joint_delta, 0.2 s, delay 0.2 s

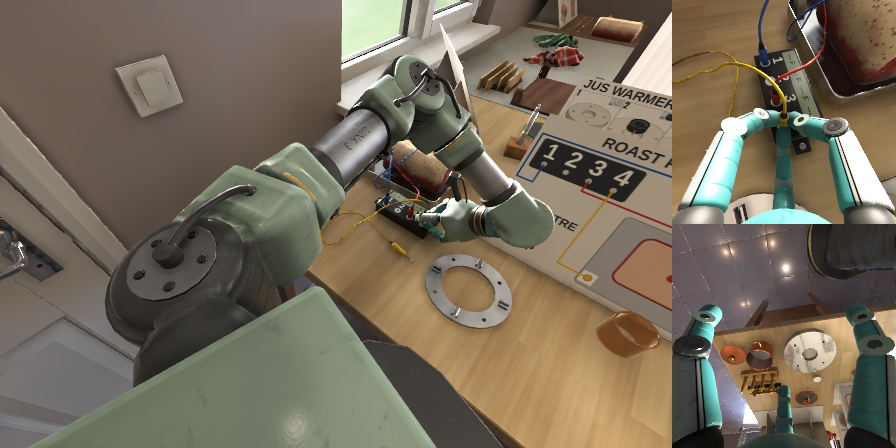R joints 112 81 -85 118 -132 146 97, 334 -431 1123, 0 0 -100, 42 91 0, 142, tips 0 -82 147, 71 41 147, -71 41 147. L joints 95 27 -127 95 116 -125 -37, 506 342 912, 2 75 -66, 87 31 38, 8, tips 0 11 145, 11 -6 145, -11 -7 144. Torso joints 391. Base. Head 57 48. Camera 67 64 1424, 37 56 -74, 83 -55 0

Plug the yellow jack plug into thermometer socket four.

R501500500500500501500500 L504515512510497508486492t501498499i497503498m500501500 B500500500
